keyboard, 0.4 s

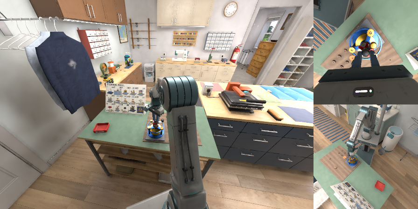R -4 540 574, 0 100 1, -75 0 66, 24. Base. Camera 1541, 0 57 82, 100 0 0

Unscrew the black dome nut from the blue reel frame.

> a1 s3 e42 z15
